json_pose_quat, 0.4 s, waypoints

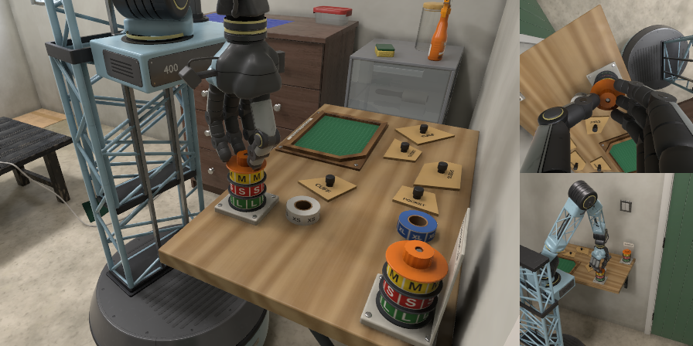R 450 -121 115, -1 0 -100, -96 29 1, 26, tips 0 -23 175, 30 21 177, 0 26 178, -30 20 177. Camera 834 -524 400, -57 64 -51, 75 66 0
{"arm": {"position": [0.450, -0.121, 0.115], "rotation": [0.003, 0.598, -0.802, -0.004], "gripper": 0.026, "thumb": [0.000, -0.023, 0.175], "index": [0.030, 0.021, 0.177], "middle": [0.000, 0.026, 0.178], "ring": [-0.030, 0.020, 0.177]}}

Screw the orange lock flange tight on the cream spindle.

{"arm": {"position": [0.449, -0.123, 0.115], "rotation": [0.004, 0.210, -0.978, -0.002], "gripper": 0.011, "thumb": [0.000, -0.015, 0.172], "index": [0.030, 0.019, 0.176], "middle": [0.000, 0.020, 0.176], "ring": [-0.030, 0.017, 0.176]}}
